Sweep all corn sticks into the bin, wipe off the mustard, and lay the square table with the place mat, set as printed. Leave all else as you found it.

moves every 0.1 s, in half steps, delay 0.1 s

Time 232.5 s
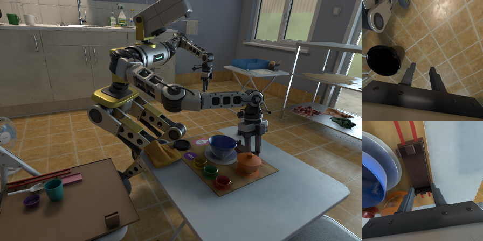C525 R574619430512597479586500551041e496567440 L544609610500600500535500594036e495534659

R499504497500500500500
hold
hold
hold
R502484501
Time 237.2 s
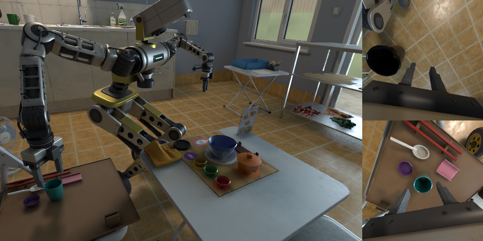C525 R398625393500600500525500597068e380522444 L544609610500600500535500594036e495534659

R503562499
R501554498
R500536500
R500518500
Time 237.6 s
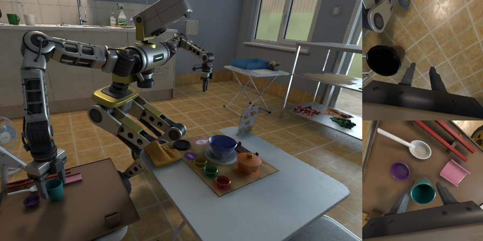C525 R398638393500600500525500597068e382528438 L544609610500600500535500594036e495534659

hold
hold
R500500500500500500460
R500500500500500500460
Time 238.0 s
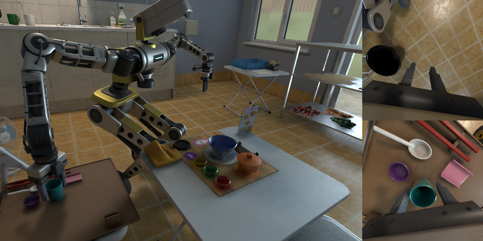C525 R398639393500600500525500597068e383529437 L544609610500600500535500594036e495534659

R500500500500500500460
R500500500500500500490
R500498500500500500490
R500484500500500500490
R500470500
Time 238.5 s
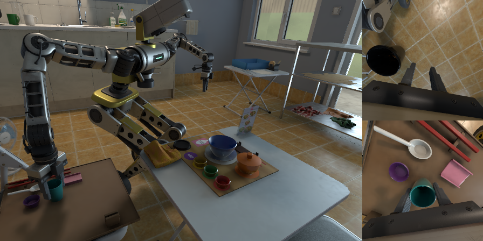C525 R398639393500600500525500597052e383529437 L544609610500600500535500594036e495534659

R499462502
R499464502
R500478500
hold
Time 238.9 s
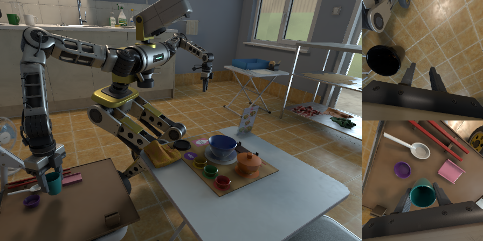C525 R398631393500600500525500597052e381525441 L544609610500600500535500594036e495534659

hold
hold
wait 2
R516494500
R536486502
